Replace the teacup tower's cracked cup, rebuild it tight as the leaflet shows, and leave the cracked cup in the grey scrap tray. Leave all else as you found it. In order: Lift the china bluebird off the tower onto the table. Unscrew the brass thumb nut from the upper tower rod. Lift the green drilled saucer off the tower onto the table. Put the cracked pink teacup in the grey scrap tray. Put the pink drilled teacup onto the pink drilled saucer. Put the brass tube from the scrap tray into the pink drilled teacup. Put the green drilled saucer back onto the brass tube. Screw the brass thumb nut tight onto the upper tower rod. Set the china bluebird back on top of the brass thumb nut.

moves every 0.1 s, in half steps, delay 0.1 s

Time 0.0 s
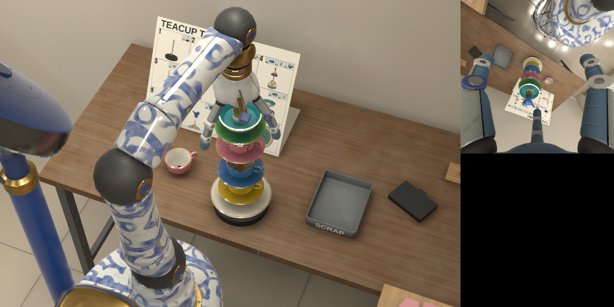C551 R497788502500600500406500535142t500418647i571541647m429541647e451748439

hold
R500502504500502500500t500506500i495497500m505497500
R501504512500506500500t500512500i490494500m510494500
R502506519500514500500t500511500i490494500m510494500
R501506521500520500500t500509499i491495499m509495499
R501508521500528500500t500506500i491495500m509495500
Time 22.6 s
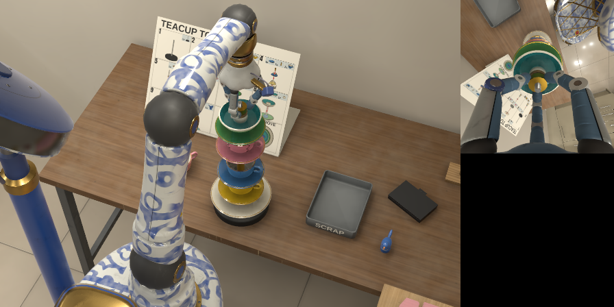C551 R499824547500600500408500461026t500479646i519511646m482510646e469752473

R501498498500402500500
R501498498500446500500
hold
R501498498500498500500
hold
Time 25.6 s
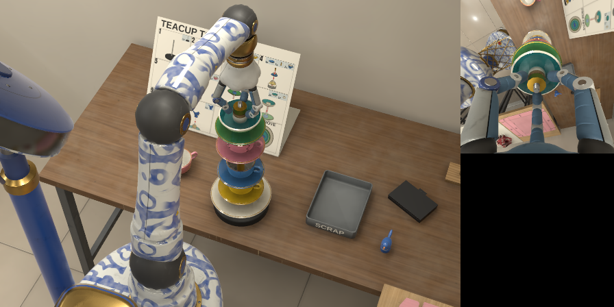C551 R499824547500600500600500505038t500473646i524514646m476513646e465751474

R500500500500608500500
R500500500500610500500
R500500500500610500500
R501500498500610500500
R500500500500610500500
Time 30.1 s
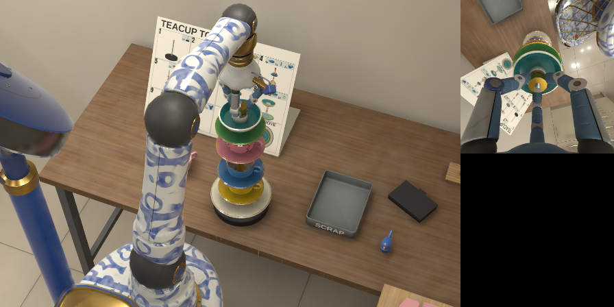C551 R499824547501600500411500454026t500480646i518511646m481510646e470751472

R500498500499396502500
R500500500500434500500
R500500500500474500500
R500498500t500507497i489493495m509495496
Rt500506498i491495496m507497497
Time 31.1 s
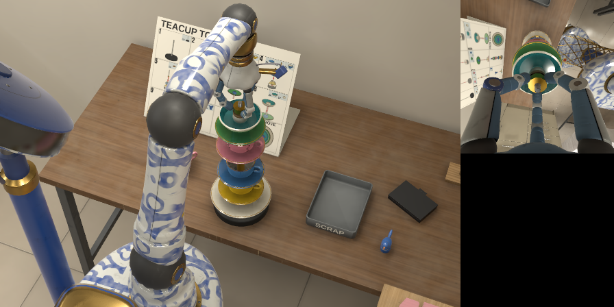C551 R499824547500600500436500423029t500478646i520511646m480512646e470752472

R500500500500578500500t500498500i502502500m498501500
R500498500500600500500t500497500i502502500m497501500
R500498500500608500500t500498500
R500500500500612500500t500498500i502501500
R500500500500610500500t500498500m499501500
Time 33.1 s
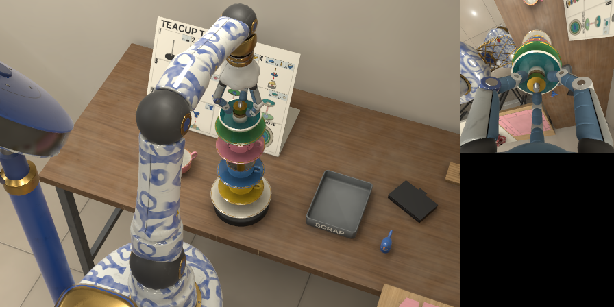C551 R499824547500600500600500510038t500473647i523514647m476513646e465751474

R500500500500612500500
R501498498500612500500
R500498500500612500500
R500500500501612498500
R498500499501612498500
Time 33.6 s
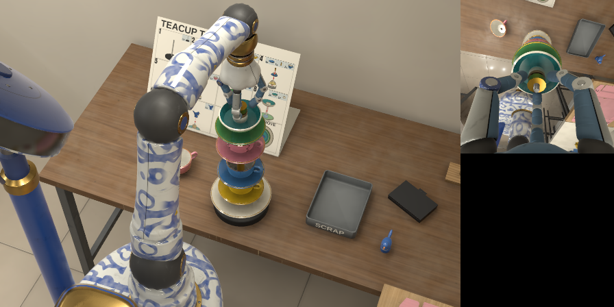C551 R499824547500600500560500420038t500473647i523514647m476513646e464752475

R498498499500612500500
R500500500500612500500
R502500501500604500500
R501500498500566500500
hold
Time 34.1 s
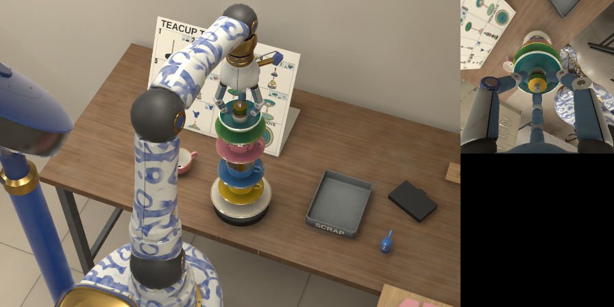C551 R499823547500600500476500403038t500473647i523514647m476513646e463752475

R500500500498504499500
hold
R500500500500500500500
Rt500503500i498498500m502499500
R500498500500498500500t500506500i496497500m504498500
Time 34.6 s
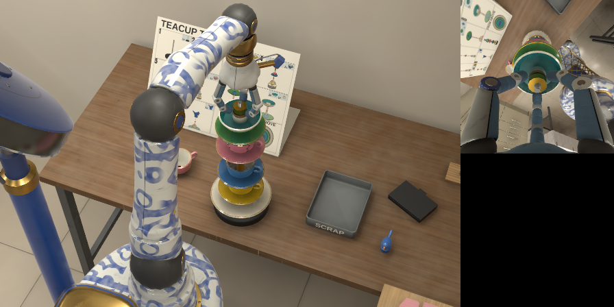C551 R499824547500600500474500403037t500474647i523514647m477513646e463752475

R500498500500496500500
R500500500500492500500t500506500i496498500m504498500
R501500498500484500500i495498500m504498500
R500500500500468500500t500502499i498499499m501499499
R500500500500448500500t500506497i494496497m506497497
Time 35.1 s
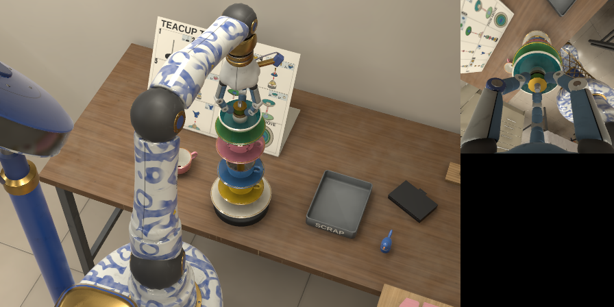C551 R499823547500600500487500401028t500479648i519512647m480511647e463752475

R500500500500422500500t500510495i490493494m512494494
R500500500500402500500t500512494i488491493m515493493
R500498500500390500500t500511495
R501498498499388502500
R501498498499390502500
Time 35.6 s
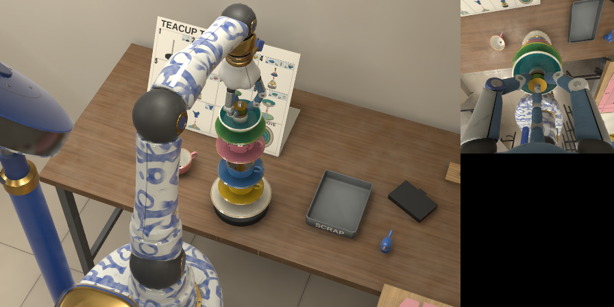C551 R499824547500600500567500426026t500480646i518511646m481510646e464752475

R501498498500388500500i489492494
R501498498500388500500
R503498499500388500500
R502498501499390502500
R502498501499388502500
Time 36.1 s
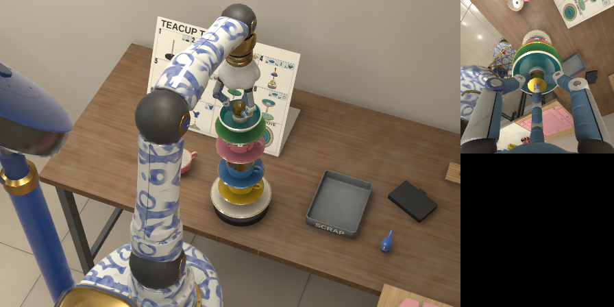C551 R499823547500600500598500517026t500480646i518510646m481510646e465751474

R502498501500388500500
R503498499502388501500
R503498499500388500500
R502498501500388500500
R502498501500390500500m513494494
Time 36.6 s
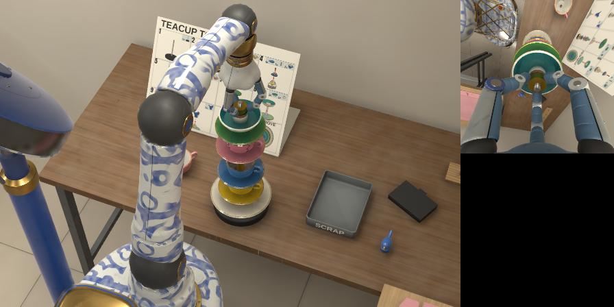C551 R499823547500600500538500593026t500479646i518510646m481510646e467751473

R502498501499388502500
R502498501500386500500
R502498501500388500500
R502498501500388500500
R501498503500390500500
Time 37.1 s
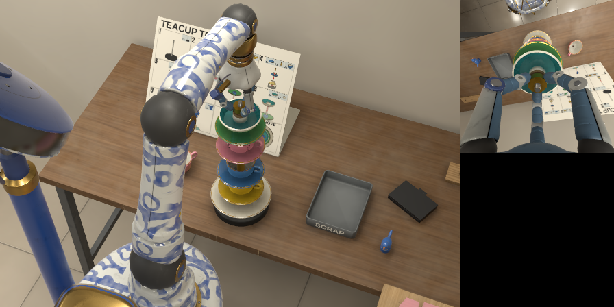C551 R499823547500600500441500581026t500480646i519510646m482511646e468751473

R499498502500388500500
R500498500500386500500
R500498500500386500500
R500498500500390500500
R500498500500388500500
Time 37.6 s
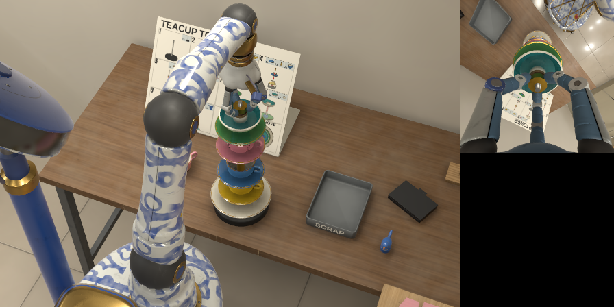C551 R499823547500600500400500493026t500480646i519510646m482511646e469751472

R500498500500388500500
R500498500500388500500
R500498500500394500500
R500498500500432500500
hold
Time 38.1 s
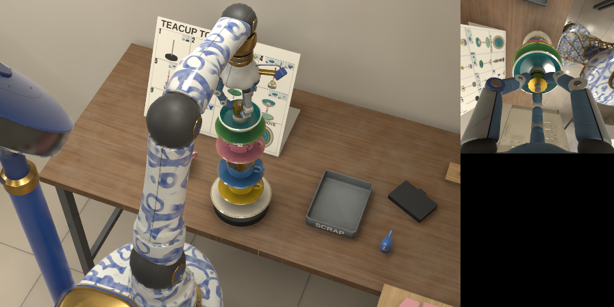C551 R499823547500600500443500418026t500480646i519510646m482511646e470751472

R500498500500496500500
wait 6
Ri488492494m512492494
hold
hold
R500496500500504500500t500506498i494496498m506496498
R500496500500510500500t500501500i499500500m501500500
R500498500500528500500t500499500i501500500m499500500
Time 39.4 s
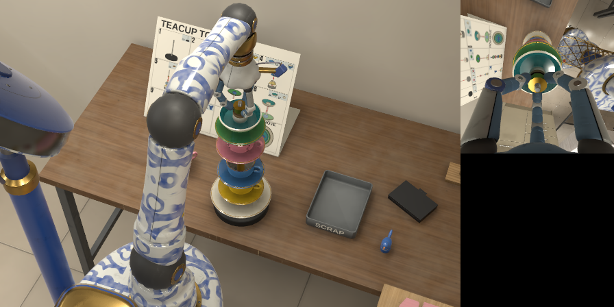C551 R499823547500600500442500419027t500479647i519511646m481511646e470751472

R500498500500550500500t500498499i501501499m499500499
R500498500500578500500t500498499i501501499m498500499
R500500500500600500500t500498500i502502500m498501500
R500500500500610500500t500497500i503502500m497502500
R500500500500610500500t500496500i502502500m498501500
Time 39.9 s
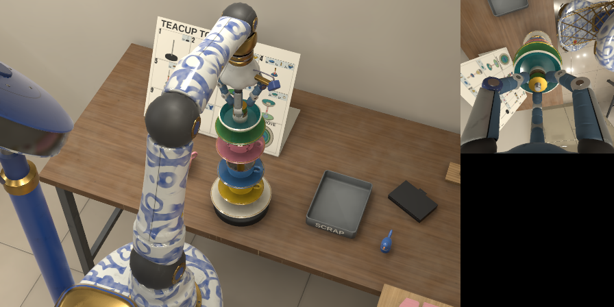C551 R499823547500600500402500478034t500476646i522512646m478513646e469751472

R501500498500610500500t500497500m498501500
R500500500500612500500
R500500500500612500500
R500500500500612500500
R500500500500612500500
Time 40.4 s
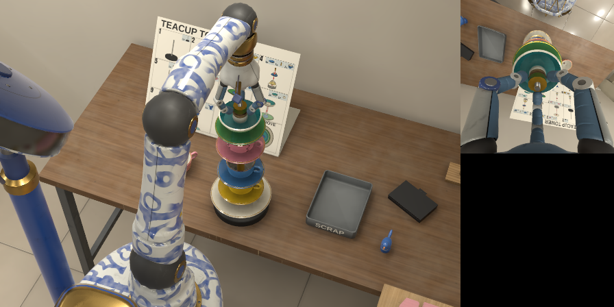C551 R499823547500600500430500572038t500473646i523514646m477514646e468751473

R500500500500610500500
R500500500500610500500
R500498500500612500500
R500498500500612500500
R500500500500612500500
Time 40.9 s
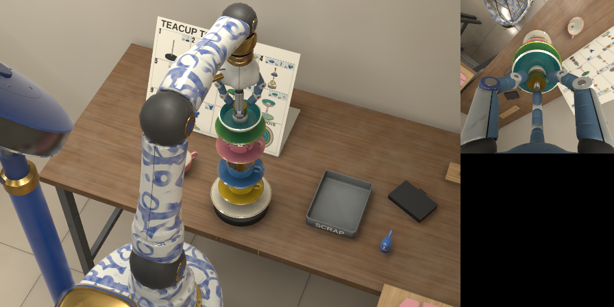C551 R499823547500600500524500597038t500473646i523514646m477514646e467751473

R500500500500614500500
R500500500500612500500
R501500498500610500500
R500500500500612500500
R500498500500612500500
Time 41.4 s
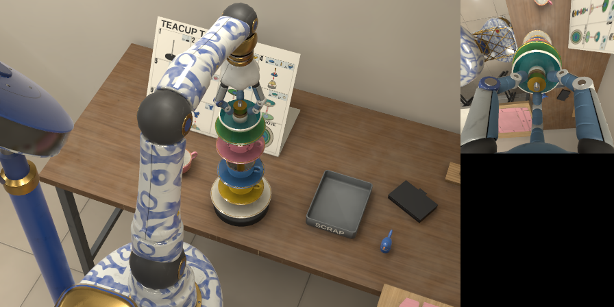C551 R499823547500600500595500530038t500473646i523514646m477514646e466751474

R500498500500612500500
R500500500501612498500
R500500500501612498500
R501500498500610500500
R500500500500612500500
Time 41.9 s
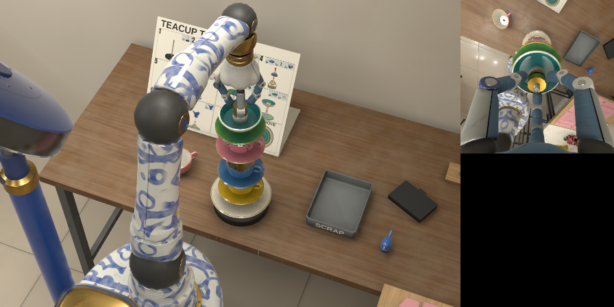C551 R499823547500600500576500435038t500473646i523514646m477514646e465751474

R500500500500612500500
R500498500500612500500
R500498500500612500500
R500500500498604499500
R500500500498568499500
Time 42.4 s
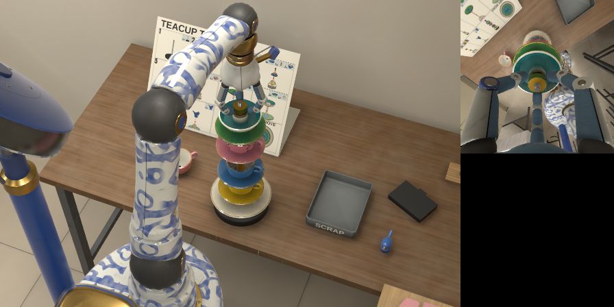C551 R499823547500600500486500401038t500473646i523514646m477514646e463752475

R500500500501526498500
hold
hold
hold
hold
hold
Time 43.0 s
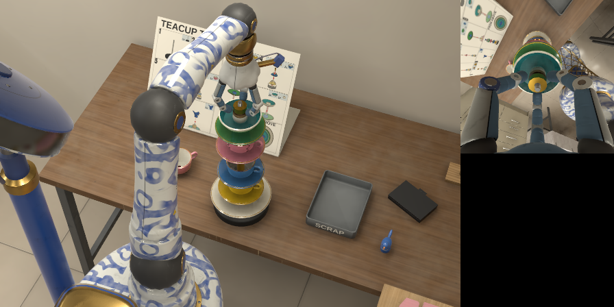C551 R499823547500600500475500403038t500473646i523514646m477514646e463752475

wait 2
R500500500500498500500t500504500i496498500m504498500
R500500500500496500500i492495500m508495500
R500500500500492500500t500504500i495497500m503498500
R500500500500484500500t500504500i497498500m499500500
R500500500500468500500t500504500i501501500
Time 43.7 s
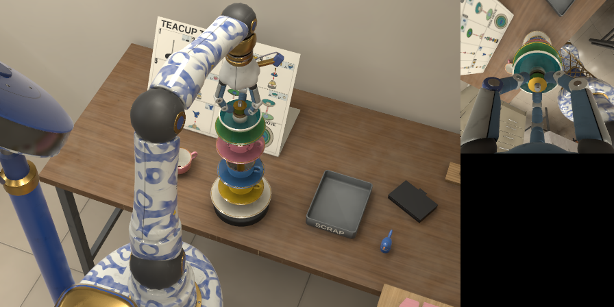C551 R499823547500600500482500402030t500478646i519511647m479512647e463752475

R500500500499450502500t500499500i499500500m501500500
R500500500499424502500t500503499i494496498m506497498
R500500500500400500500t500507497i489493495m512494496
R500500500500390500500t500511495i486491493m514492493
R500500500500388500500m514493494
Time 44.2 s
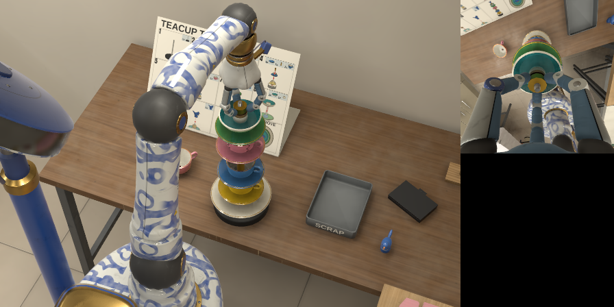C551 R499823547500600500552500415026t500479646i518511646m481511646e464752474

R500498500500390500500m513493494
R501498498500390500500t500509496i488491494
R500498500499388502500
R500498500499388502500m513494494
R502500501500390500500
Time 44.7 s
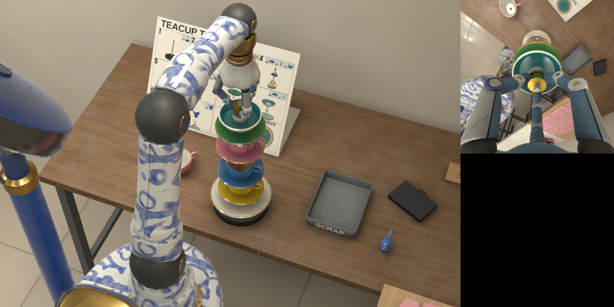C551 R499823547500600500600500498026t500479646i518510646m481510646e465751474

R500498500500388500500
R500498500499388502500
R502500501499388502500
R503498499500388500500
R500498500500388500500
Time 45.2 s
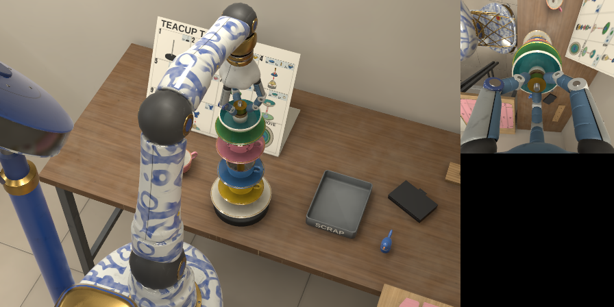C551 R499823547500600500554500584026t500479646i518510646m481510646e467751473

R500500500500388500500
R502500501499388502500
R502498501499388502500
R502498501500390500500
R500498500500388500500
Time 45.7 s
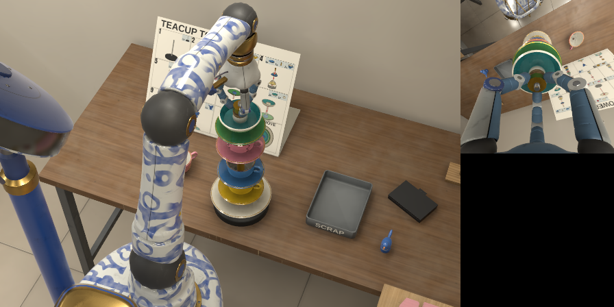C551 R499823547500600500458500591026t500479646i519510646m482510646e468751473

R500498500500388500500m511493495
R502500501500388500500
R502498501500388500500
R502498501500388500500
R502500501500388500500
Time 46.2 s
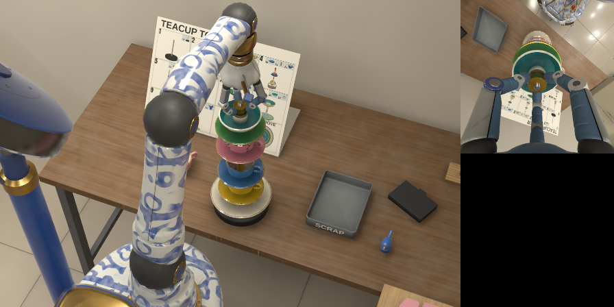C551 R499823547500600500401500512026t500479646i518510646m482510646e469751472

R502498501502388501500
R502498501500388500500
R502500501500390500500
R502500501500396500500
R500498500500432500500
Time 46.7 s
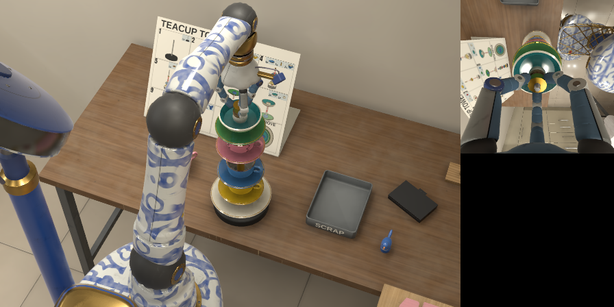C551 R499823547500600500436500424026t500479646i518511646m481510646e471752472

hold
hold
Rt500506498i492494496m508495497
Rt500505499i494495497m506496498
R501500503502504501500t500502499i498498499m502499499
R501500503500510500500t500500499i500501500m500500499
